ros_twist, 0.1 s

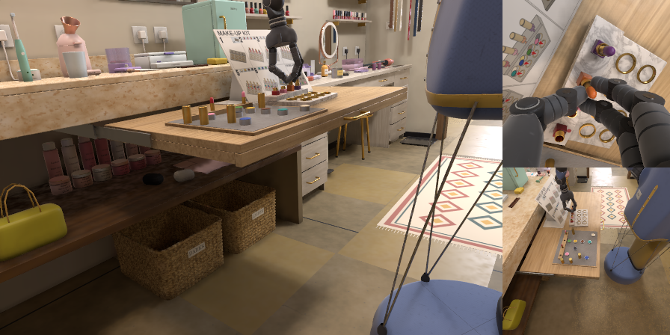R 628 -245 897, -16 -4 -99, -96 -24 17, 0, tips 0 -9 174, 15 15 178, -15 0 174. Base. Camera 164 985 987, 44 -84 -31, -89 -44 -7

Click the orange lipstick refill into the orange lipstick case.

twist: {linear: {x: 0.002, y: 0.000, z: -0.017}, angular: {x: 0.00, y: 0.00, z: 0.00}}
gripper: {position: 0.000}
thumb: {thumb_x: 0.000, thumb_y: -0.085, thumb_z: 0.040}
index: {index_x: 0.000, index_y: 0.095, index_z: 0.040}
middle: {middle_x: 0.000, middle_y: 0.040, middle_z: 0.020}
cmd_vel: {linear: {x: 0.000, y: 0.000}, angular: {z: 0.00}}
